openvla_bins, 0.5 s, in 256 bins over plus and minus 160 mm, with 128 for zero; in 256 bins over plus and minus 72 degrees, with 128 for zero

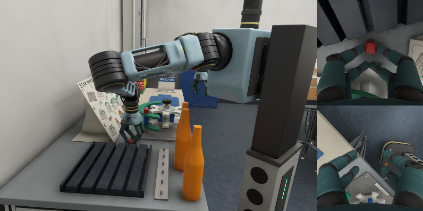R 259 -78 1359, 0 96 29, 76 19 -62, 45, tips 19 -31 131, 19 31 131, -19 31 131, -19 -31 131. L -114 147 975, -1 93 37, -95 -12 29, 19, tips 19 19 130, 19 -16 130, -19 -8 128, -19 5 127. Base. Camera 426, 4 -96 -29

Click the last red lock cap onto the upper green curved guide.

128 128 128 128 128 128 104 128 128 128 128 128 128 128 128 128 128 128 128 124 81 140 128 130 129 12 128 131 130 128 124 130 128 124 130 128 132 130 128 128 128
